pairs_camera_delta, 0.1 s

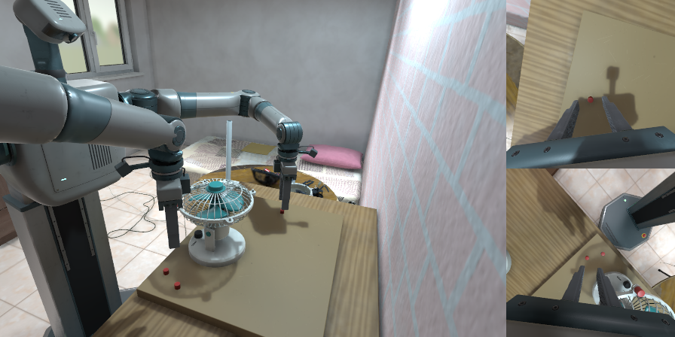R -189 164 683, -4 91 42, -30 -41 86, 30. L 111 119 1040, -3 91 41, 5 41 -91, 56. Base. Camera 611, 3 -91 -41

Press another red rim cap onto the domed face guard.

R: position x=+0 y=+67 z=+15 rotation rx=-0.3 ry=+2.8 rz=+1.1 | L: position x=+0 y=+0 z=+1 | base forward=+0 left=+0 turn_left=+0.0
